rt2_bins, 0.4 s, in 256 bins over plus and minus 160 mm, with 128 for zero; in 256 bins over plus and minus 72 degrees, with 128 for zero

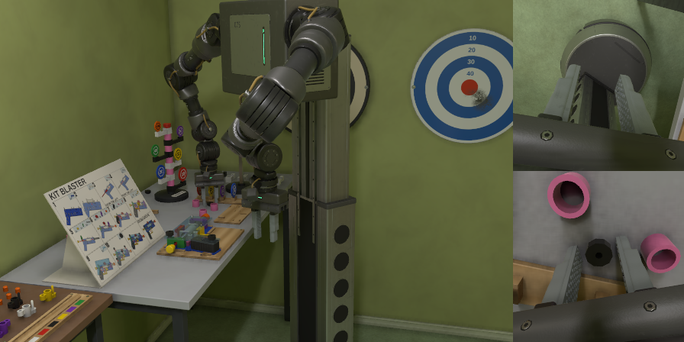R 5 -554 14, 0 0 -100, 94 -33 0, 36. L 249 250 181, 0 0 -100, 42 -91 0, 37. Base. Camera 992 1447 716, -50 -83 -25, -85 52 -3

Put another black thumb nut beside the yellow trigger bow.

0 128 128 128 128 128 128 215 128 128 128 128 128 128 168 128 128 128
